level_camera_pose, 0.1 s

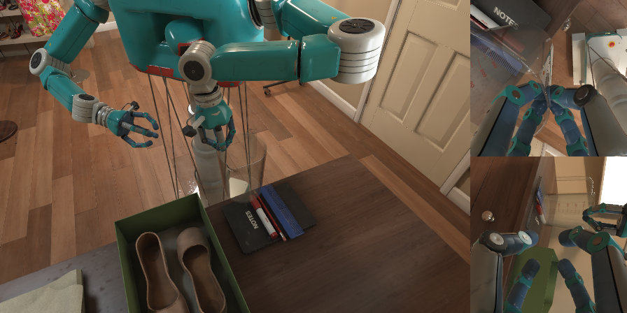R -258 531 630, 92 23 -32, -6 -71 -70, 32, tips 0 -23 123, 22 0 123, 0 22 123, -22 0 123. L -50 481 523, 14 99 -7, -95 12 -29, 1, tips 0 7 122, 7 0 122, 0 -7 123, -7 0 123. Camera 663, -2 71 71, 100 3 0
R436633407592523468494429430032t500500500i500500500m500500500r500500500 L487620381514599493405512471001t500500500i500500500m500500500r500500500

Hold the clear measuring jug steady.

R440637407592516465486430430033i501500499m500501499r499500499 L476620388515599492405512473000t500478483i469500473m500533472r532500471
